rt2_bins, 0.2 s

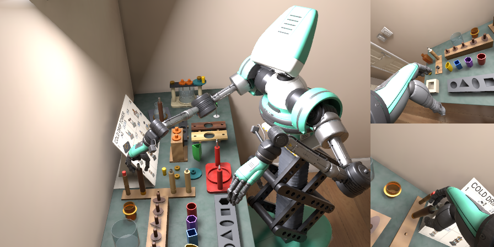R 703 -109 153, 0 -1 -100, 89 -45 0, 38, tips 15 20 124, 24 73 125, 6 73 125, -10 40 66, -21 39 60. L 471 371 309, 0 0 -100, -100 0 0, 96, tips 15 12 123, 21 -106 124, 4 -106 125, -12 -107 122, -28 -104 102. Base. Camera 991 1209 1226, -31 -78 -54, -91 41 -8

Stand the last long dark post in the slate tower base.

0 128 128 122 128 128 128 159 128 127 128 129 128 128 128 127 129 128 128 128 128 128 129 128 128 128 128 128 128 0 128 128 128 128 128 128 128 128 128 128 128 128 128 128 128 128 128 128
